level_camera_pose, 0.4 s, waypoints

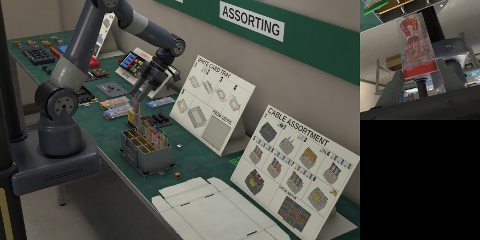R -159 733 1708, -60 75 -29, 45 2 -89, 55. Base. Camera 1000, 0 44 90, 100 0 0
R460683677440575471545502411055 B500500500

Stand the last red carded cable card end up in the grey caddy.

R465692675439573469546500411053
